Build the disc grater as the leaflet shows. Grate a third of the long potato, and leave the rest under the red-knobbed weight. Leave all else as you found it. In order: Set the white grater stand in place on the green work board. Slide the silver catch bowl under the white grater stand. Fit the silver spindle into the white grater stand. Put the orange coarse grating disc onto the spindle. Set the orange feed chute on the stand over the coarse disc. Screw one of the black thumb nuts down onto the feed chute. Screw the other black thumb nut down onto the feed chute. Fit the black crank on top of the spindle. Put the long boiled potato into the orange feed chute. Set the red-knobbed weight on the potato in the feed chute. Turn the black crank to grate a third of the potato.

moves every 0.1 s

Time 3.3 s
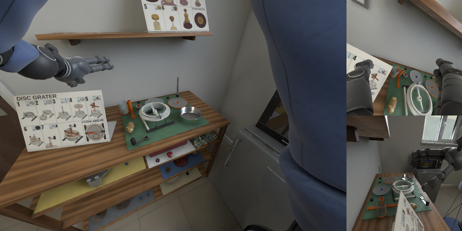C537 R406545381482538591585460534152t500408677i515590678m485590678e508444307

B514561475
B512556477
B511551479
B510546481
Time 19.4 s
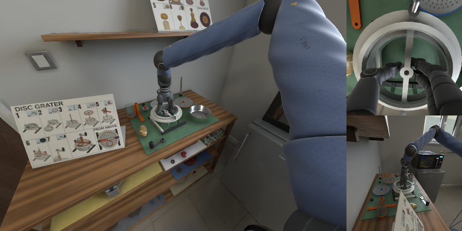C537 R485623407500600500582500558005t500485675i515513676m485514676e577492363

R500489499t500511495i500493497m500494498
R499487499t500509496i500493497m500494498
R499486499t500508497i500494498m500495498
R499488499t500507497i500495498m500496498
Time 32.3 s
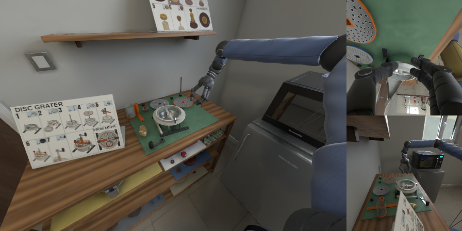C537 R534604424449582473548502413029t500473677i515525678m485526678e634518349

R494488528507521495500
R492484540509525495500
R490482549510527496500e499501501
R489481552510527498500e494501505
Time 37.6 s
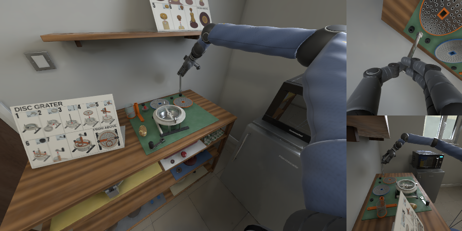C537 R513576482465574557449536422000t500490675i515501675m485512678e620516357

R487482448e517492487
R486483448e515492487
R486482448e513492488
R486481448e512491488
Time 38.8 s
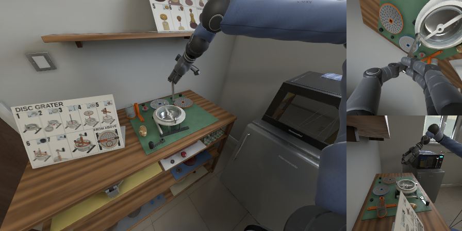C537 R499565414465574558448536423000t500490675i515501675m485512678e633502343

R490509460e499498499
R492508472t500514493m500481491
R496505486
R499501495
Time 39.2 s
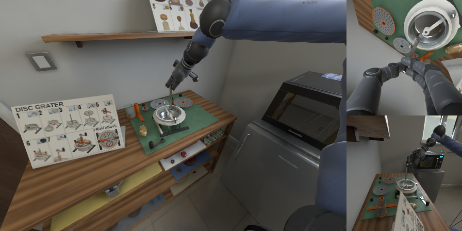C537 R496568404465574557448536422000t500490675i515501675m485512678e632501343

hold
hold
R498498498
R497499497
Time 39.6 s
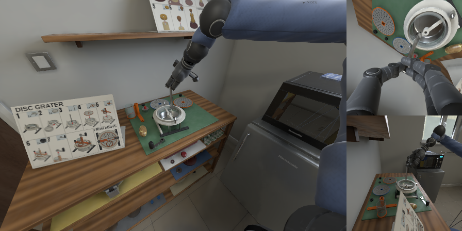C537 R496568404465574557448535422000t500490675i515501675m485512678e632501343

R497500496
R497501495
R497501495
R497501496
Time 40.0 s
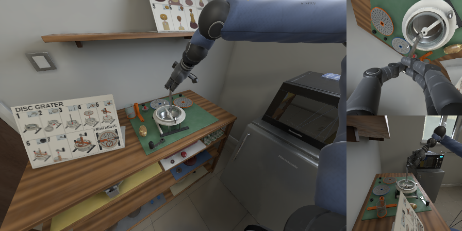C537 R495569403465574557448535422000t500490675i515501675m485512678e631501343

R497501496
R497501495
R496500495
R496500495
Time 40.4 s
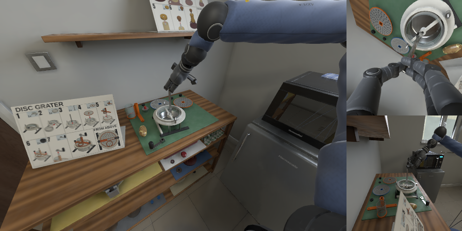C537 R494570401465574557448535422000t500490675i515501675m485512678e630501344

R497501495
R497501495t500513494m500480491
R497501496
R497502497
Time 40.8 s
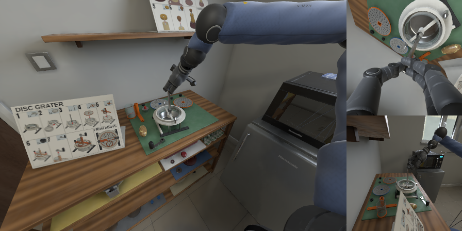C537 R493571400465574557448535422000t500490675i515501675m485512678e630501345

R498502497
R499502498
R499503498
R499503498
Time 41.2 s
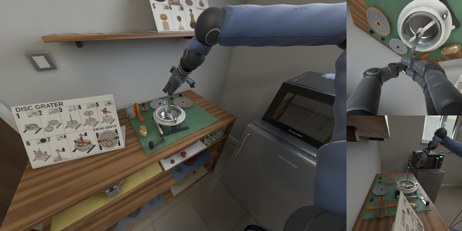C537 R493573400465574557448536422000t500490675i515501675m485512678e629501345

R499498499
hold
hold
hold
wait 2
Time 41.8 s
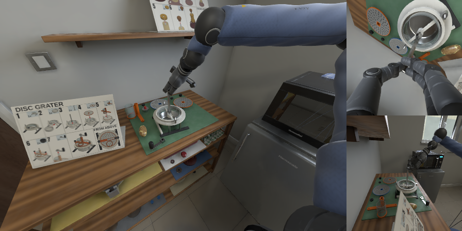C537 R493573400465574557448535422000t500490675i515501675m485512678e629502345

R499496498
R499494498
R499493498
R499494498
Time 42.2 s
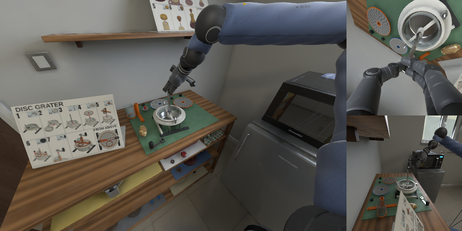C537 R493572400465574557448535422000t500490675i515501675m485512678e629501345

R499495499
hold
hold
hold
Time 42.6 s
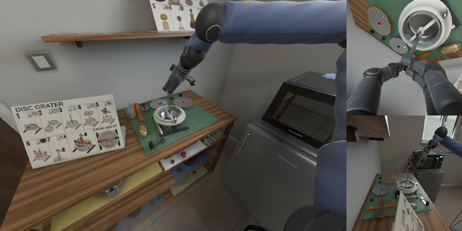C537 R493571400465574557448535422000t500490675i515501675m485512678e629501345

R499499499
R500500500
R500502500
R499502500
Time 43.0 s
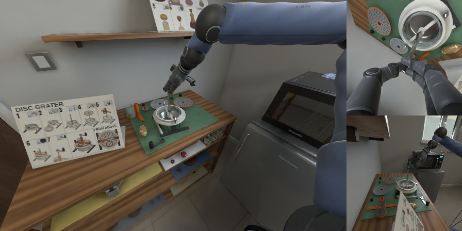C537 R493572400465574557448535422000t500490675i515501675m485512678e629501345

R499502499
R499503499
R499503499
R499503498
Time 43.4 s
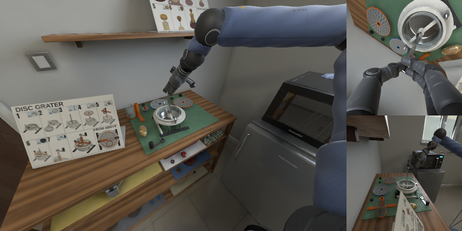C537 R493574401465574557448535422000t500490675i515501675m485512678e629502346

R500503498
R500503498t500513494m500480490
R499503498
R499504498
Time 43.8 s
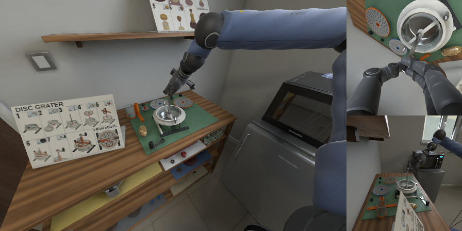C537 R493576400465574557448535422000t500490675i515501675m485512678e629504346

R499504498
R499503498
R499502498
R499498499
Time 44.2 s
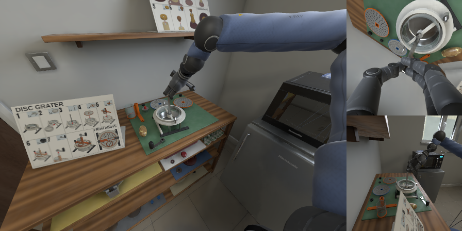C537 R493578400465574557448536422000t500490675i515501675m485511678e629505347

hold
hold
R499498498
hold
hold
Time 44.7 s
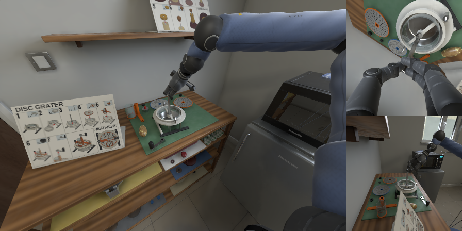C537 R493577400465574557448535422000t500490675i515501675m485511678e629505347

Rt500510496i500495498m500485493
Rt500503499i500498499m500495498
Rt500499500i500501500m500501500
Rt500498500i500502500m500502500
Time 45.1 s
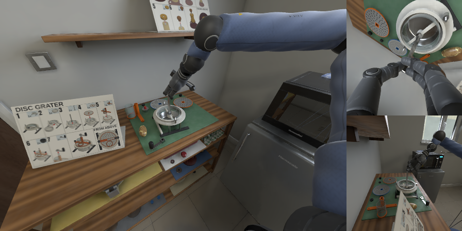C537 R493577400465574557448535422000t500488676i515502675m485513678e629505347

Rt500497500i500504500m500503500
Rt500496500i500505500m500504500
Rt500488500i500516502m500511500
Rt500490500i500516502m500508499
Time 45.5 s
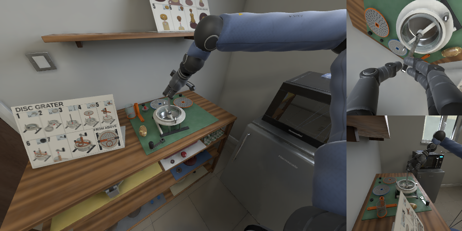C537 R493577400465574557448535422012t500480676i515511676m485520678e629505347

Ri500514502
Rm500501500
R500498498t500496501i500508501m500504501
R502491494t500488501i500514501m500512501
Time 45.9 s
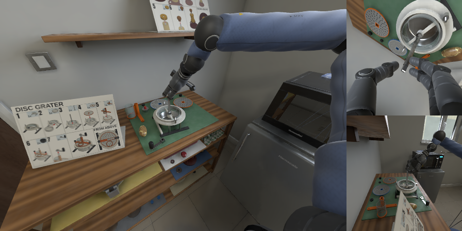C537 R494577400465574557448535422027t500474676i515523678m485524678e630505347

R505483490t500495500i500506500m500504500
R507477487500499498500t500490500i500511500m500510500
R509479488498496494500t500486500i500515500m500514500
R513497503495489487500t500478500i500523500m500523500
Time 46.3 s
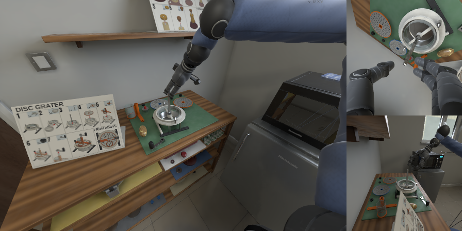C537 R497569396467576556452537421048t500464677i515535678m485535678e632501343

R516516519493482481500t500474500i500526500m500527500e498503503
R518530532491478479500i500519500e490500507
R519533539491477479500e481492509
R518534541492479482500e477495514
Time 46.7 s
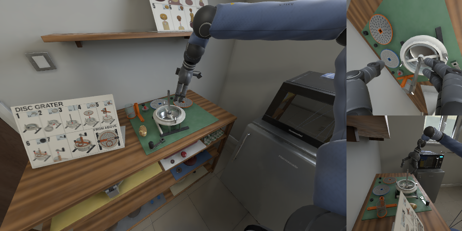C537 R506583411479592533496533406099t500438677i515560678m485561679e627499345

R516534541492482486500t500498500i500502500e476504519
R516535542493484488500e475510522
R515535544494486490500e473512522
R514536544494487492500e471513522
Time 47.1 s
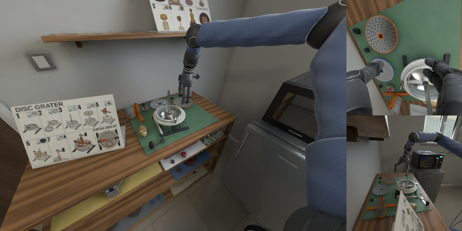C537 R514600430489598517524519405101t500437677i515561678m485561678e615501354

R514536543495488493500
R514535543496489494500
R513535542496490494500
R512533540496490495500
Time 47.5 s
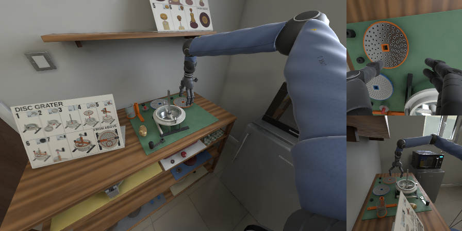C537 R520614447494600507539509409101t500437677i515561678m485561678e601508364

R510530536496491495500
R507522526497492496500
R504512516498494497500
R502503506500497498500e484503506
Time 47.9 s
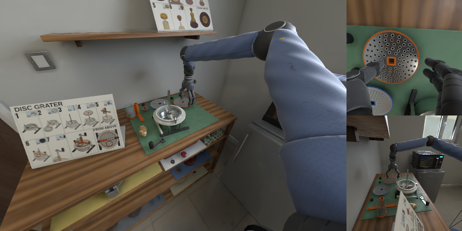C537 R524625459499600500551500414101t500437677i515561678m485561678e587513370

R500500500
hold
hold
hold
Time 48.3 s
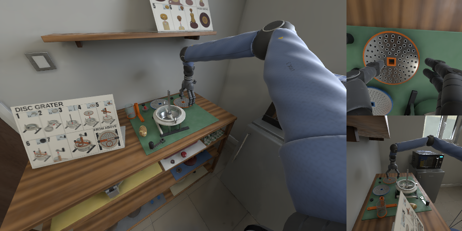C537 R524625459500600500552501414101t500437677i515561678m485561678e586513371

hold
hold
R499499499
hold
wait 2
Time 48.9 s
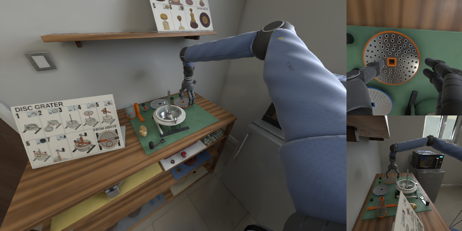C537 R524625459500600501551501414101t500437677i515561678m485561678e586513371

R499500498
R499502498
R499503499
R499504500
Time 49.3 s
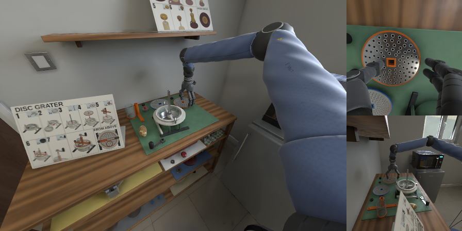C537 R524627459500600501551501414101t500437677i515561678m485561678e586514371

R499503499
R499502499
R499501499
R499501499
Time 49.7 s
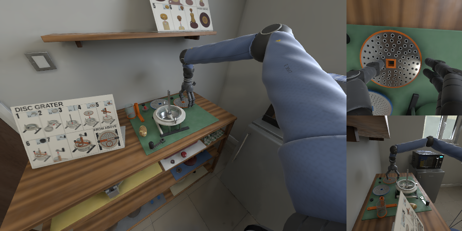C537 R524629460500600501551501414101t500437677i515561678m485561678e586515371

R499501499
R499501499
R500502498
R500502498
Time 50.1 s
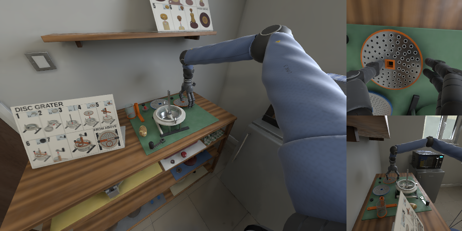C537 R524630460500600501551501414102t500436677i515561678m485561678e586516371

R499498499
Rt500501500
hold
Rt500501500
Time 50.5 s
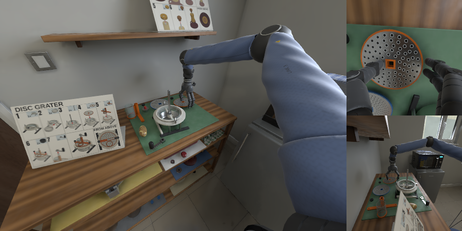C537 R524630460500600501551501414102t500437677i515561678m485561678e586516371

hold
hold
R501500498501500501500
R501502498502499502500
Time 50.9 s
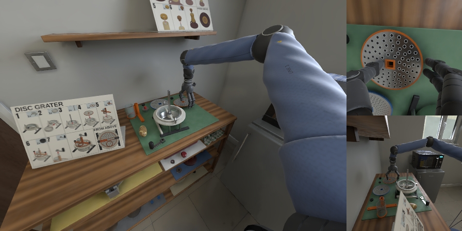C537 R524630460499600502552502414102t500437677i515561678m485561678e587516371

R500502499503500502500t500502500
R499502500503500502500t500503500i500498500m500498500
R498501500502500501500t500503500
Rt500506500i500496500m500496500
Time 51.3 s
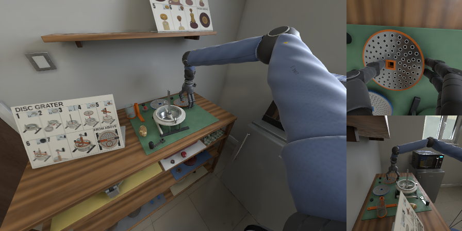C537 R523631460496600506552507415098t500439677i515560678m485560678e592517370

R499499500501500500500t500508500i500495500m500495500
Rt500505500i500496500m500497500
Rt500506500i500495500m500495500
R499499499501500501500t500504500i500497500m500497500
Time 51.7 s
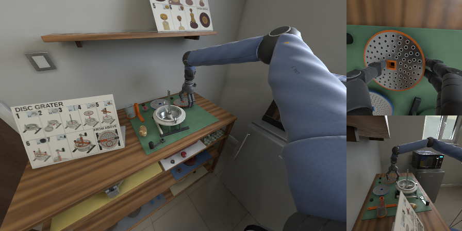C537 R523631461496600507552509415089t500444676i515555678m485556678e592517370

R499498498t500507500i500496500m500495500
R500498497t500506500i500495500m500495500
R500498497501500501500t500508500i500493500m500492500
R501498497t500508499i500492499
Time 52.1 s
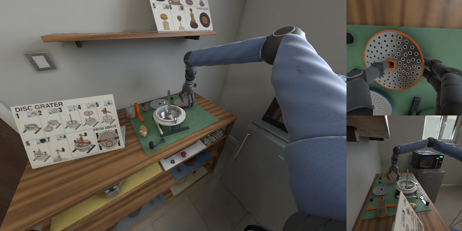C537 R524631460494599509551511415078t500450676i515551678m485551678e595517369

R501498497501500500500t500508499i500492499m500492499
R500499497502500500500t500508499i500492499m500492499
R500499497501500501500t500508500i500492500m500492499
R501498497501500501500t500508500i500493500m500493500
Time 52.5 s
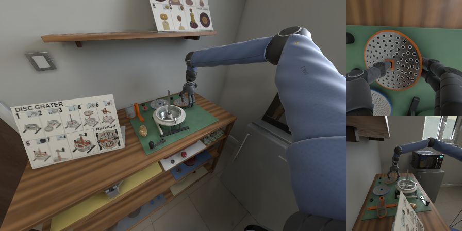C537 R524631459492599512551514415067t500455676i515545678m485545678e599517368

R501498497t500508500i500493500m500493500
R501499496501500500500t500508499i500493499m500493499
R500499496501500501500t500508499i500493499m500493499
R501499497501500501500t500508499i500493499m500493499
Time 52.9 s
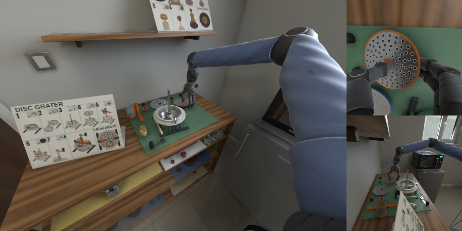C537 R525630458491598515551517416057t500460676i515540677m485540677e603517367

R502498497501500500500
R501498496501500500500t500507500i500494500m500494500
R500499496501500501500i500494500m500494500
R500499497501500501500t500507499i500494499
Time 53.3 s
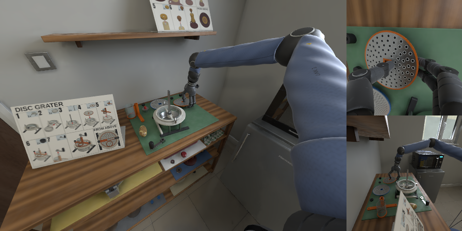C537 R525630457489598517551521416050t500464676i515536678m485536678e607518365

R501499497502500501500t500507499i500494499m500494499
R501498497502500501500t500507499i500494499m500494499
R501498496502500502500t500507499
R500498496502500502500t500507499i500494499m500495499
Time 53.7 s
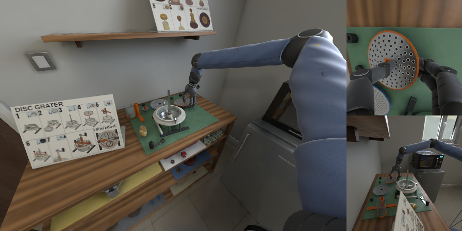C537 R526630456487597521550525417044t500467676i515533677m485533677e612518363

R501499497503500501500t500507499
R500499497503500501500i500495499m500495499
R501499497503500502500t500506499i500495500
R501499497504500503500t500506499i500495500m500496500
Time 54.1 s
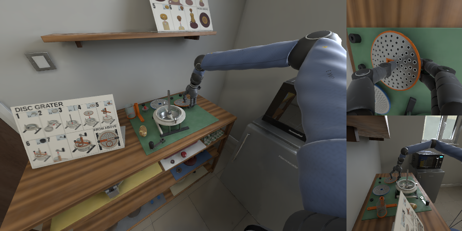C537 R526630456484595526549531419036t500470675i515530677m485529677e617520361

R501498497504500503500i500495500m500496500
R500498497505500503500t500505499m500496500
R501498498506500503500t500505499i500496499m500495499
R500498498506500504500i500496499
